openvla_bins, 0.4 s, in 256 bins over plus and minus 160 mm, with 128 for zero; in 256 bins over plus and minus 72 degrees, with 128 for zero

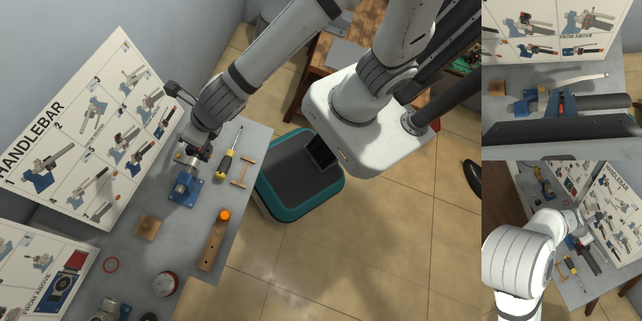R -132 -61 655, -46 23 86, 34 -85 40, 8. Camera 745, 13 -38 -92

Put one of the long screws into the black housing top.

127 130 133 128 128 128 0
